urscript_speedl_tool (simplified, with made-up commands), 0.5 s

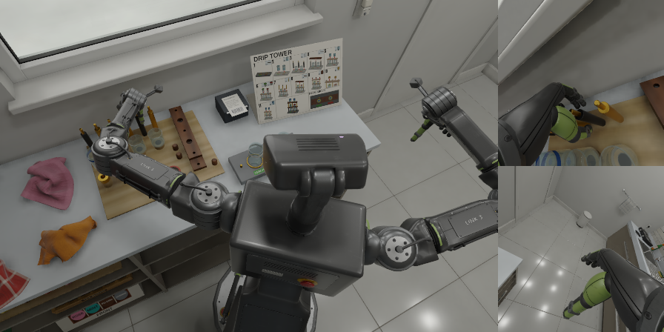R 602 806 628, -1 100 0, 93 1 37, 96, tips 15 -12 123, 21 106 124, 4 106 125, -13 107 122, -28 104 102. L -426 1020 853, 0 100 0, 66 0 -75, 41, tips 15 -17 124, 24 -71 125, 6 -75 125, -10 -40 66, -21 -39 60. Base. Camera 1941, 2 85 52, 100 -3 0

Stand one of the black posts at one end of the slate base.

right: speedl(in_tool([0.000, 0.000, 0.000, 0.00, 0.00, 0.00]), a=5)
right: rq_move(0)
right: set_thumb([0.000, 0.000, 0.000])
right: set_index([0.000, 0.000, 0.000])
right: set_middle([0.000, 0.000, 0.000])
right: set_ring([0.000, 0.000, 0.000])
right: set_little([0.000, 0.000, 0.000])
left: speedl(in_tool([0.000, 0.000, 0.000, 0.00, 0.00, 0.00]), a=5)
left: rq_move(186)
left: set_thumb([0.000, -0.011, 0.000])
left: set_index([0.000, 0.012, 0.000])
left: set_middle([0.000, 0.015, 0.000])
left: set_ring([0.000, 0.000, 0.000])
left: set_little([0.000, 0.000, 0.000])
set_base([0.000, 0.000, 0.000])
